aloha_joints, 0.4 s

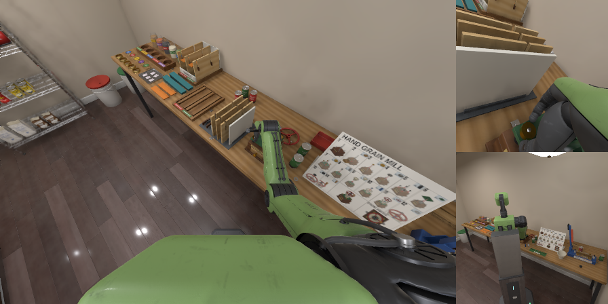R joints 27 0 70 -60 8, 644 -151 131, 1 8 -100, 99 -11 0, 19, tips 14 23 125, 15 70 125, 6 44 72, -10 40 65. Torso joints 922. Base. Head 0 58. Camera 119 0 803, 53 0 -85, 0 -100 0
[0.471, 0.001, 1.229, -1.046, 0.141, 0.19, 0.014, 0.023, 0.125, 0.015, 0.070, 0.125, 0.006, 0.044, 0.072, -0.010, 0.040, 0.065, 0.922, 0.000, 0.000, 0.000, 0.000, 1.011]

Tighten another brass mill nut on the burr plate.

[0.483, -0.015, 1.220, -1.051, -0.166, 0.19, 0.014, 0.023, 0.124, 0.016, 0.070, 0.125, 0.006, 0.044, 0.073, -0.010, 0.041, 0.066, 0.922, 0.000, 0.000, 0.000, 0.000, 1.011]
